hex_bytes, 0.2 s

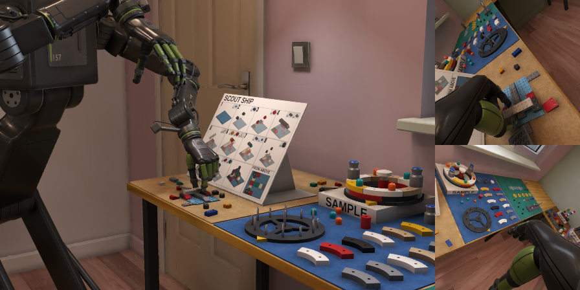R -132 69 1257, 0 100 0, 91 0 -42, 96, tips 15 -12 123, 21 106 124, 4 106 125, -13 107 122, -28 104 102. L -53 388 1527, 1 100 -1, -60 2 80, 10, tips 15 -29 124, 15 -64 125, 6 -43 70, -10 -40 61, -22 -39 56. Base. Camera 416, 0 17 98, 100 1 0

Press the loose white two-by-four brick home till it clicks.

8008008008008008000008008008008008008008008008008008008008008008008068027C7800800800E738008008008008008008008008008007FE80F80180480F800800800
